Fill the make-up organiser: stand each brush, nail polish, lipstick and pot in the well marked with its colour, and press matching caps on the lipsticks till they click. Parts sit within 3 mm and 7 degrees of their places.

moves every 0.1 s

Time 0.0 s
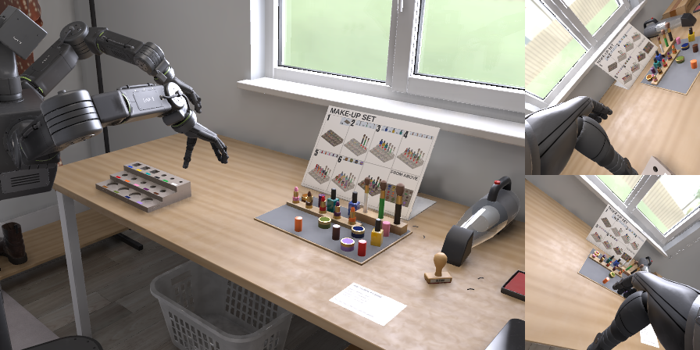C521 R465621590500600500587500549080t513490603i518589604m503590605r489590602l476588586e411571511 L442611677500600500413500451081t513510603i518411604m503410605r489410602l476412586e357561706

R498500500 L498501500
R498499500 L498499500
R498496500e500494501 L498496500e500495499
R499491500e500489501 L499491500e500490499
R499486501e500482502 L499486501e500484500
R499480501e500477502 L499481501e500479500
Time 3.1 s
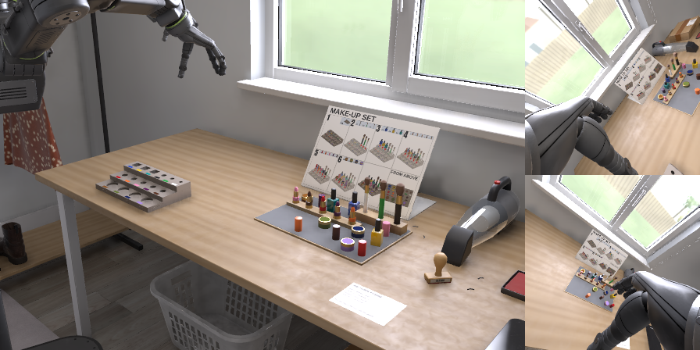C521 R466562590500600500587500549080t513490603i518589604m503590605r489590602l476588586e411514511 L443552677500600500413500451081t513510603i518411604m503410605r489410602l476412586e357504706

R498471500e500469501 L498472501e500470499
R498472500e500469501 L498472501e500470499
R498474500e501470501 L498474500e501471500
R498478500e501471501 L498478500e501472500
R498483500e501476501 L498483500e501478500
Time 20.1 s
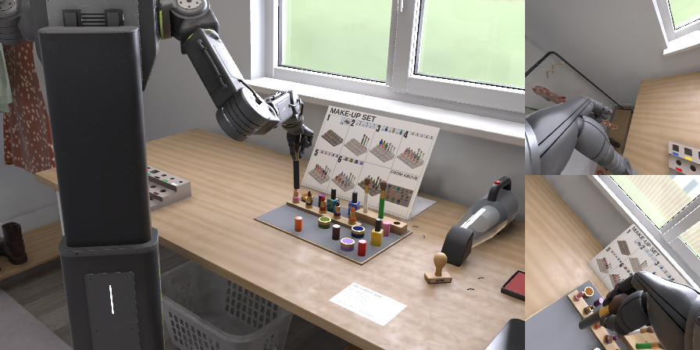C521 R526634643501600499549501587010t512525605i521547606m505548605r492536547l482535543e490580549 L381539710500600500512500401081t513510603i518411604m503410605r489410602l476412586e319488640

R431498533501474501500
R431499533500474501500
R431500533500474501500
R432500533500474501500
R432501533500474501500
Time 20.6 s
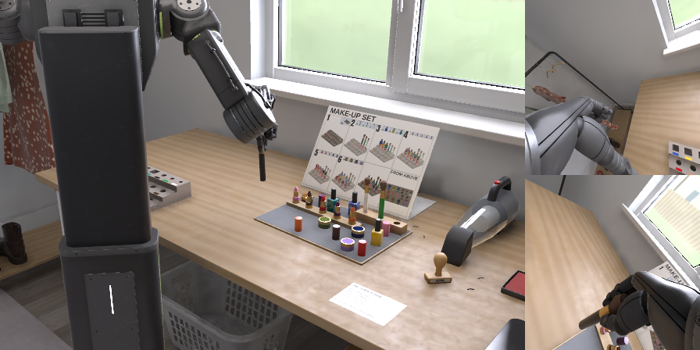C521 R500633656501600499518501598010t512525605i521547606m505548605r492536547l482535543e494584556 L381539710500600500512500401081t513510603i518411604m503410605r489410602l476412586e319488639

R432502534500474501500i498491497m500497499e527515552
R431502534500474501500e526516558
R431503534501474501500e522517562
R432504533501475501500e513520565
R432505533500476501500e505521567
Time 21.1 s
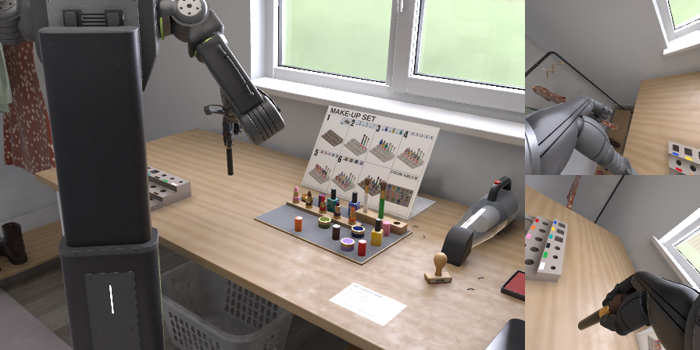C521 R477634669500600500488500599010t512525605i521547606m505548605r492536547l482535543e500591573 L381539710500600500512500401081t513510603i518411604m503410605r489410602l476412586e319488639

R432506533500477500500
R432506533500477500500
R432508533501478500500
R432509533501479500500
R432511532500480500500
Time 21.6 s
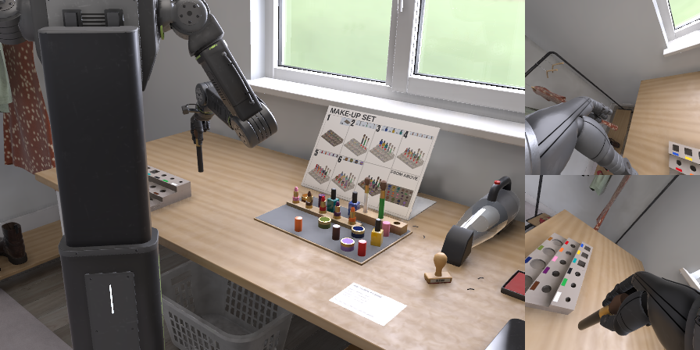C521 R450636683500600500457500591010t512525605i521547606m505548605r492536547l482535543e495599595 L381539710500600500512500401081t513510603i518411604m503410605r489410602l476412586e319488639

R432512531500481501500
R434514529500483501500
R438516526501485501500
R446517521501489500500t504511497i497491496
R457516515
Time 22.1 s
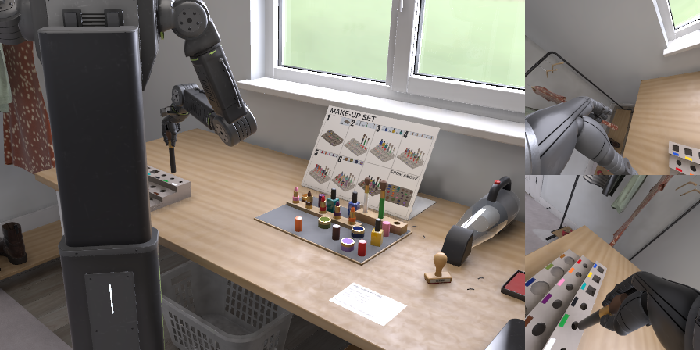C521 R426642695500600499439500580010t512525605i521547606m505548605r492536547l482535543e482604614 L381539710500600500512500401081t513510603i518411604m503410605r489410602l476412586e319488639

R471512509501496500500
hold
hold
hold
hold
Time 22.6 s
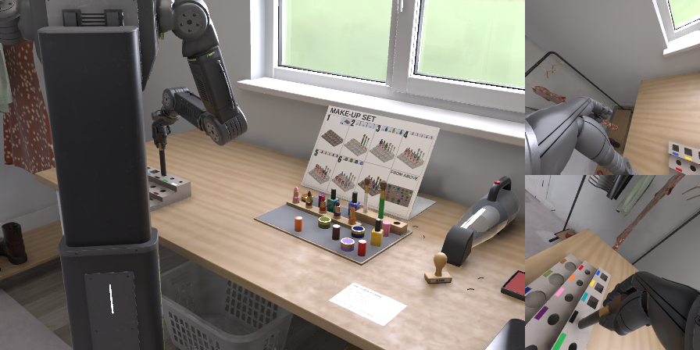C521 R419644697500600500437500578010t513525605i520547606m505548605r492536547l482535543e476605617 L381539710500600500512500401081t513510603i518411604m503410605r489410602l476412586e319488639

Rt501512496m500498499
hold
hold
R499501497
R499502497
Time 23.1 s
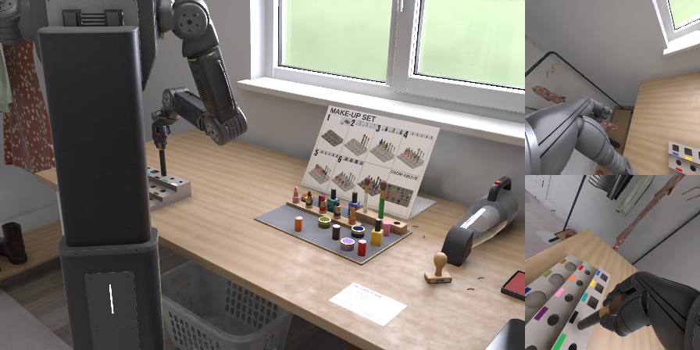C521 R419645697500600500437500577010t512525604i520547606m505548605r492536547l482535543e476605617 L381539710500600500512500401081t513510603i518411604m503410605r489410602l476412586e319488639

hold
hold
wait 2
R499500500
R498500502
R498501504
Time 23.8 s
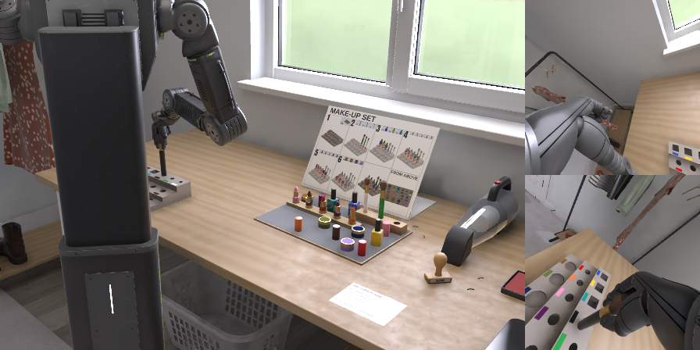C521 R419645697500600500437500577010t512525604i520547606m505548605r492536547l482535543e476605617 L381539710500600500512500401081t513510603i518411604m503410605r489410602l476412586e319488639

R497501505
R497501505
R497501504
R498502502
R498504500
